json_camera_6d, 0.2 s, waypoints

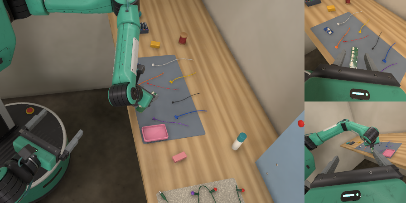R -258 64 767, 41 -65 64, 88 48 -8, 110. L -15 -34 1050, 38 -7 92, 79 54 -28, 60. Camera 870, 10 -60 -79
{"right": {"position": [-0.258, 0.064, 0.767], "rotation": [0.255, -0.590, -0.766, 0.875, 0.478, -0.077], "gripper": 0.110}, "left": {"position": [-0.015, -0.034, 1.050], "rotation": [0.479, -0.840, -0.256, 0.793, 0.539, -0.283], "gripper": 0.060}}

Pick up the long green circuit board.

{"right": {"position": [-0.258, 0.065, 0.767], "rotation": [0.255, -0.591, -0.765, 0.875, 0.477, -0.077], "gripper": 0.110}, "left": {"position": [-0.014, -0.032, 1.050], "rotation": [0.460, -0.852, -0.248, 0.815, 0.516, -0.262], "gripper": 0.060}}
